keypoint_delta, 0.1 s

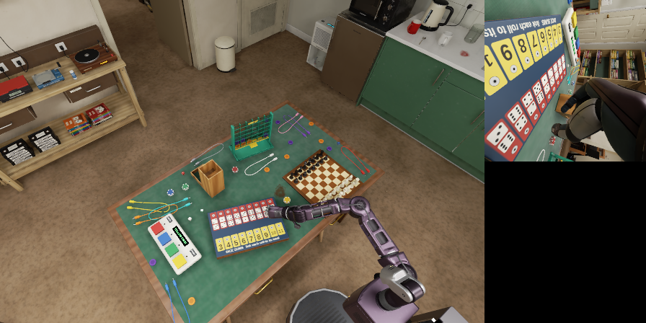R 152 1322 638, -17 72 68, -97 0 -25, 12, tips 12 22 105, 13 56 106, 5 36 62, -8 34 55, -18 33 50. Base. Camera 1472, 0 81 59, 100 0 0

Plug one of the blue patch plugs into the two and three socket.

R501500500496500500505500502i499501500m500500500r500500500l500500500 B501508502
